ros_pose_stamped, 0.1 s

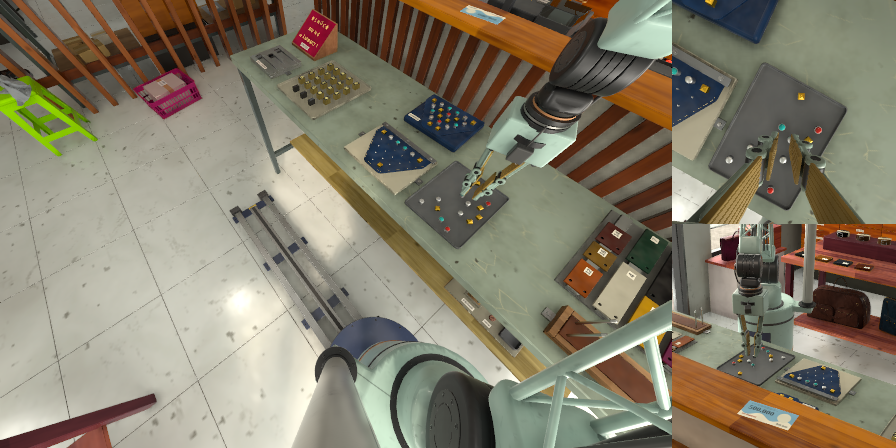R 563 104 929, 1 2 -100, 4 -100 -2, 22. Camera 33 243 1457, 38 24 -89, 52 -85 0
pose: {position: {x: 0.5634, y: 0.1045, z: 0.9290}, orientation: {x: -1.000, y: -0.018, z: -0.003, w: 0.009}}
gripper: {position: 0.0220}

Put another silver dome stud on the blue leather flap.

pose: {position: {x: 0.5571, y: 0.0902, z: 0.9170}, orientation: {x: -0.999, y: -0.041, z: 0.001, w: -0.002}}
